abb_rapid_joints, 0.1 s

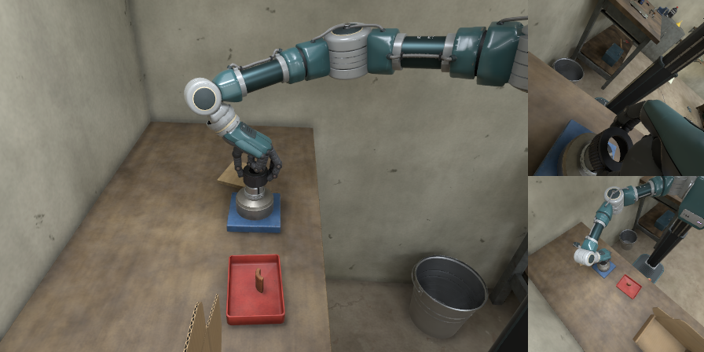R joints 81 33 -95 54 105 -112 -155, 549 -256 985, 0 0 -100, -100 6 0, 52, tips 16 14 125, 24 80 126, 6 80 126, -10 43 56, -22 42 51. Torso joints 794. Base. Camera 521 442 1486, 1 -81 -59, -100 -2 1
MoveAbsJ [81.3,33.4,-94.6,53.8,104.9,-112.1,-154.6], vmax, fine, tool0;
g_MoveTo 51.7;
Set_thumb [15.9,13.5,124.6];
Set_index [23.9,80.0,125.5];
Set_middle [5.9,80.4,125.5];
Set_ring [-10.0,43.0,55.9];
Set_little [-21.8,41.7,50.6];
Set_torso [793.9];
Set_base [0.0,0.0,0.0];

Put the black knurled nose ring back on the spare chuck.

MoveAbsJ [80.8,33.1,-94.8,53.5,103.8,-110.9,-154.6], vmax, fine, tool0;
g_MoveTo 37.1;
Set_thumb [17.2,35.1,121.4];
Set_index [22.9,69.0,124.3];
Set_middle [6.3,69.1,123.2];
Set_ring [-10.4,42.6,55.9];
Set_little [-21.3,41.5,50.9];
Set_base [-0.1,0.0,0.0];
